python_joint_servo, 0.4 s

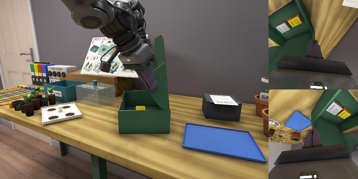R joints -38 43 -25 123 16 -44 27, 278 -262 190, 55 3 -83, -15 99 -7, 6. L joints 62 23 -96 92 -55 -30 86, 442 18 221, 18 -21 -96, 88 48 6, 2. Torso joints 741. Base. Camera 2 -665 294, 46 86 -24, 88 -48 -2
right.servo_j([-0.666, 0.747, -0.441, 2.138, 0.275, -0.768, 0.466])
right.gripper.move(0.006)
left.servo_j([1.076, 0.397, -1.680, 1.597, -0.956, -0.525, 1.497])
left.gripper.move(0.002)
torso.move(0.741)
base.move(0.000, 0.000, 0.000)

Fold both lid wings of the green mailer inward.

right.servo_j([-0.622, 0.487, -0.588, 2.081, 0.755, -0.759, 0.198])
right.gripper.move(0.000)
left.servo_j([0.996, 0.408, -1.639, 1.659, -0.937, -0.679, 1.732])
left.gripper.move(0.000)
torso.move(0.742)
